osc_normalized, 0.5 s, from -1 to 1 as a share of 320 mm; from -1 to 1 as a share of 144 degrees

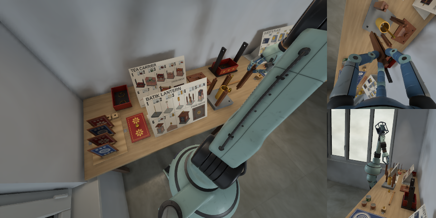R 209 -541 1144, 30 -7 -95, 93 -18 31, 19, tips 0 -15 146, 18 9 151, -16 8 151. Base. Head -32 57. Camera 28 173 1550, 46 -29 -84, -53 -85 0

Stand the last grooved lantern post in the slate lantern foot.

[-0.031, -0.040, -0.306, 0.007, -0.004, -0.004, 0.95, 0.000, 0.000, 0.000, 0.000, 0.000, 0.000, 0.000, 0.000, 0.000, 0.000, 0.000, 0.000, 0.000, 0.000]
